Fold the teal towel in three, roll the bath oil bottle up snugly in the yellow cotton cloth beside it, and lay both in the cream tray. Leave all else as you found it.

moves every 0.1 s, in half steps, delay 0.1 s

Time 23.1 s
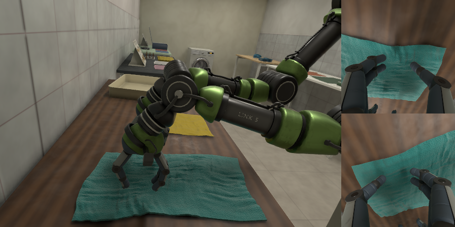C522 R493584401501600500599499487052t500465645i512534646m488534647e594531421 L492584352500600500401500486051t500535645i512466647m488466647e595530337

R505564509 L492564507501502502500
R504554505 L494554506
R503542503 L497544503
R503528501 L501530502
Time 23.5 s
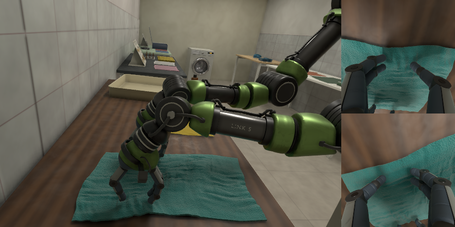C522 R493595403500600500599500486052t500465645i512534646m488534647e595532421 L491595353500600500401500487051t500535645i512466647m488466647e592528338

R503518501 L502518499
hold
hold
hold
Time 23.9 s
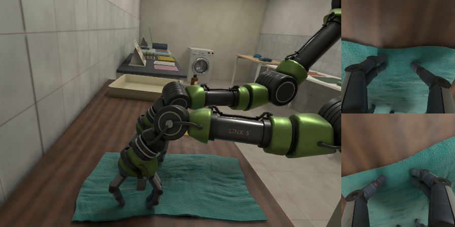C522 R493598403500600500599500486052t500465645i512534646m488534647e594531421 L490598354500600500401500487052t500535645i512466646m488466646e592528338

R503504501t500504500i500496500m500496500 L504504499t500496500i500504500m500504500
R504504501t500505500i500495500m500495500 Lt500495500i500505500m500505500
R506506500 L506506500
R506506500t500505500i500495500m500495500 L506506500t500495500i500505500m500505500
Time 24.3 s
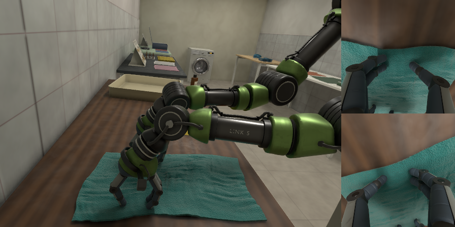C522 R494598403500600500599500486045t500469645i512531646m488532647e594532421 L491598354500600500401500487045t500531645i512469646m488469646e592528338

R506506500t500505500i500495500m500495500 L506506500t500495500i500505500m500505500
Rt500505500m500495500 L506506500t500495500
R506506500t500505500i500495500m500495500 L506506498t500495500i500505500m500505500
Rt500505500i500495500m500495500 L506506498t500495500
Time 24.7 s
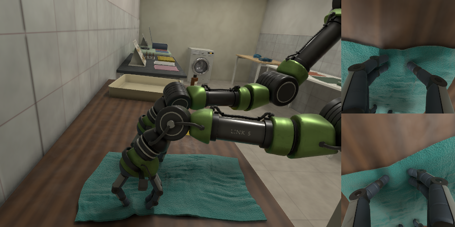C522 R494598403500600500599500486037t500473645i512527646m488528647e595532421 L491598354500600500401500487037t500526645i512472646m488472646e593528338

R507506502t500505500m500495500 L506506498t500495500i500505500m500505500
R507506502t500505500i500496500m500495500 L508506499t500495500
R507506502t500505500i500496500m500495500 Lt500495500i500504500m500504500
R509506501t500505500i500496500m500495500 L508506499t500495500i500504500m500504500
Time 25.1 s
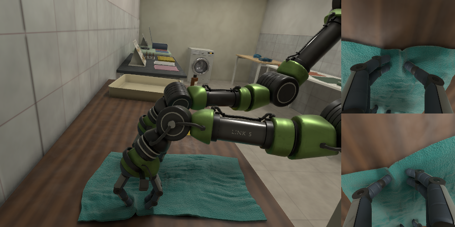C522 R495598403500600500599500486028t500479645i512523646m488524647e595532421 L492598354499600500401499487027t500521645i512476646m488476646e593529338

Rt500505500i500496500m500495500 Lt500495500i500504500m500504500
Rt500505500i500496500m500495500 L508506497t500495500i500504500m500504500
R507506502t500505500i500496500m500495500 Lt500495500i500504500m500504500
Rt500505500i500496500m500495500 L508506499t500495500m500504500
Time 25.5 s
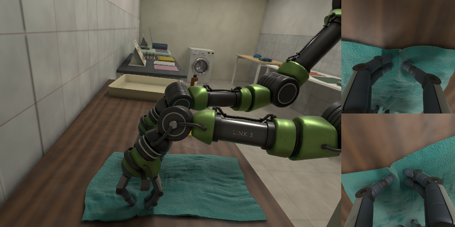C522 R495598403500600500599500486017t500485645i512519646m488519646e596533422 L492598353499600500401499487018t500516646i512480646m488480646e594530338

R509506501t500505500i500496500m500495500 Lt500495500i500504501
Rt500505500i500496500m500495500 L508506499t500497500m500504501
R508506499t500505500i500496500m500495500 L508506499t500500499i500504500m500504500
Rt500506499i500496500m500495500 Lt500500499i500506500m500505500
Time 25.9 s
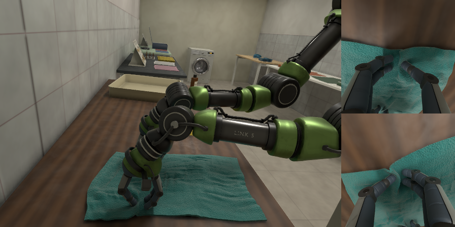C522 R496598403500600500599500486011t500488646i512517646m488515646e597533422 L493597354499600500401499487016t500515646i512483647m488482647e595530338

Rt500501499i500495500m500495500 Lm500506500
Ri500495500m500495500 L506506498i500505500
R504506501i500495500m500495500 Lt500499500i500506500m500506500
Ri500495500m500495500 Li500506500m500506500
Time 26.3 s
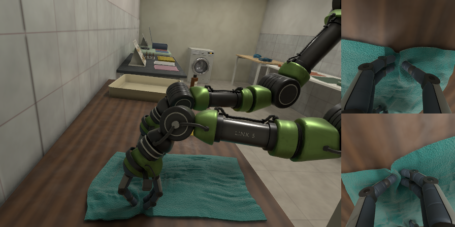C522 R496598403500600500599500486007t500487646i512512647m488511647e597534422 L493598354499600500401499487011t500516646i512488647m488487647e595530338

Ri500495500m500494500 Li500506500m500506500
Ri500494500m500494500 Li500506500m500506500
Rt500501500i500494500m500497500 Li500506500m500507500
Ri500494500m500500499 Li500506499m500507499
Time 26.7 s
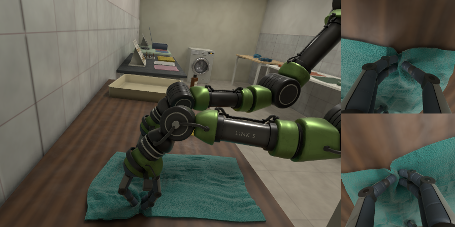C522 R496598403500600500599500486005t500487646i512509647m488508647e597534422 L493597354499600500401499487006t500516646i512493647m488492647e595530338

R503508501t500501500i500493499 Li500506499m500507499
Rt500502499i500497499m500497499 Lt500497499i500503499m500503499
Rt500508497i500493497m500492498 Lt500490496i500507497m500507497
Rt500514494i500489495m500488496 Lt500484494i500511495m500511495
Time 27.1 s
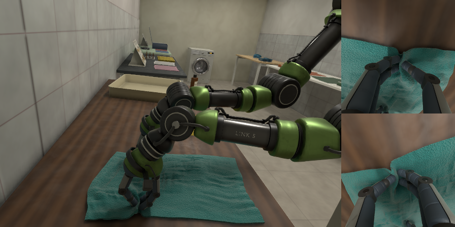C522 R496598403500600500599500486003t500487646i512507647m488508647e597534422 L493598353499600500401499487002t500515645i512496647m488496647e595530338

Rt500517492i500487493m500486494 Lt500483493i500512494m500512494
L504506499
Ri500488494
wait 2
R509500501 L508498499
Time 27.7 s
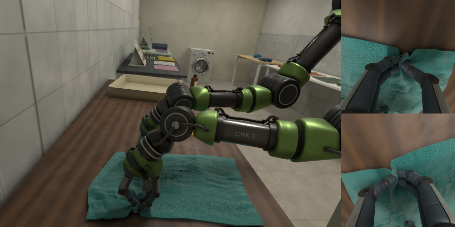C522 R496598403500600500599500486000t500488645i512505646m488506646e597534422 L493598353499600500401499487000t500514645i512497646m488497646e595530338

R513490502500502500500 L515490499
R522474503 L523474500499502498500
R533454503 L533454503
R544436505 L546436504500502500500
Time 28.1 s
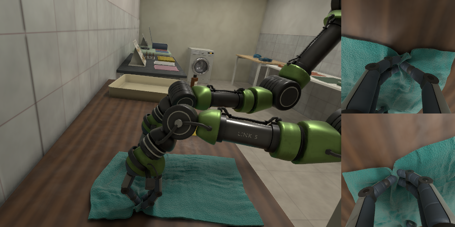C522 R499594403500600500599500485000t500488645i512505646m488505646e601536422 L496594353500600500401500487000t500513645i512498646m488497646e599533337

R558428507500502500500 L559428504
R569424509 L572424504
R576422511 L582422504
R583422512 L589422506
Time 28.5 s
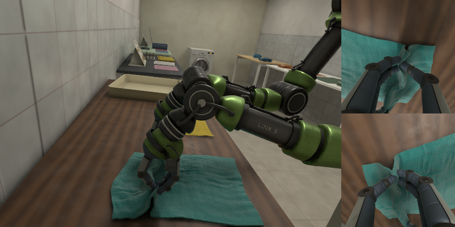C522 R510581405499600500599501484000t500488645i512505646m488505646e610541424 L507581354499600500401499488000t500513645i512498646m488497646e609539336

R585420512 L592422507
R587420511 L592420507
R585424512 L593424504
R587442511499500504500 L593442504499500504500
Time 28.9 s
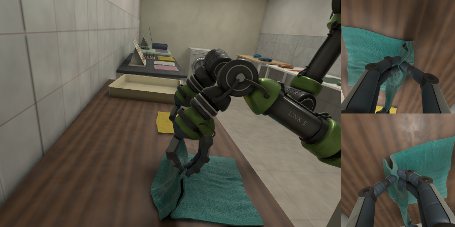C522 R526566407499600500599501484000t500488645i512505646m488505646e619545426 L525566355499600500401499488000t500513645i512498646m488497646e619544335

R587468511500500511500 L591468505500500511500
R588506508501500521500 L591506505501500521500
R587538506502500529500 L589538504500500530500
R587560506502500535500 L590560501500500536500
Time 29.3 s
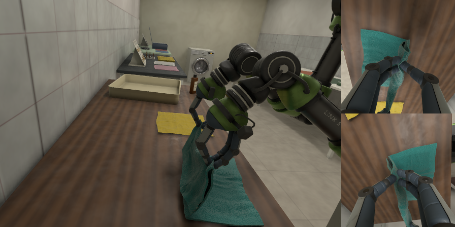C522 R539566408488599500598512484000t500488645i512505646m488505646e637550431 L539566356488599500402488488000t500513645i512498646m488498646e637549331

R587568505501500538500 L588570502501502538500
R587572505501500538500 L588574502501502538500
R587574505499498539500 L586574503501502538500
R580572505500498536500 L579572501500500536500
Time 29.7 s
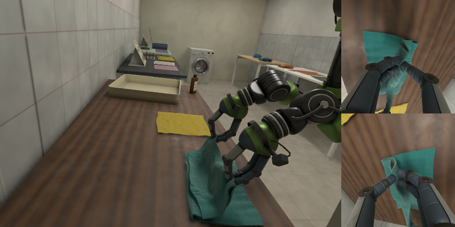C522 R556580409463593501591537484000t500488645i512505646m488505646e665549443 L555580357462593500408463488000t500513645i512498646m488498646e664550319

R573566503501498532500 L573568501501500532500
R562558501499500528500 L562560501501500527500
R553552500499500522500 L551552501502502523500
R545546501500500517500 L542546499502502518500
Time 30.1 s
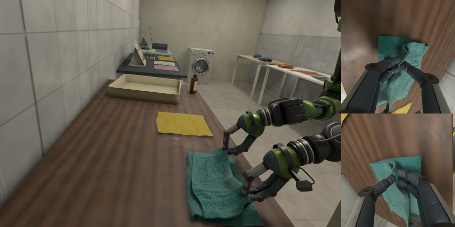C522 R565589410449586501585550484000t500488645i512505646m488505646e678544456 L565590357449586501414450488000t500513645i512498645m488498646e677546307

R540542500499500515500 L538542499501500515500
R532534499500500511500 L532532499502500510500
R521524499499500509500 L523522500501500508500
R513512500 L513512500
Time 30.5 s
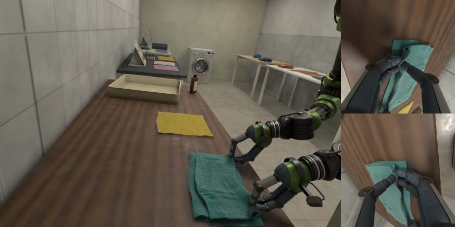C522 R571596410443582501581557484000t500488645i512505646m488505646e680542462 L570596357442582501419443488000t500513645i512498645m488498646e679544301

hold
L502502499
R500500500
hold
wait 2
